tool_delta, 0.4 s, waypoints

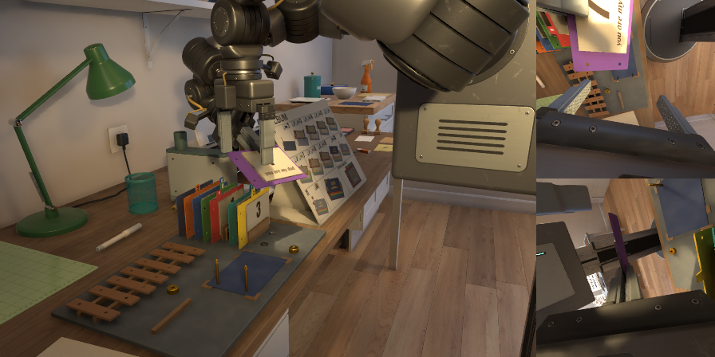R -20 198 842, 59 54 -60, -44 84 32, 5. L -43 165 714, 0 100 0, 62 0 -79, 110. Base. Camera 422, -1 29 96, 100 2 0

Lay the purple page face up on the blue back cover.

R517485516533507507495 L500500500 B500500500
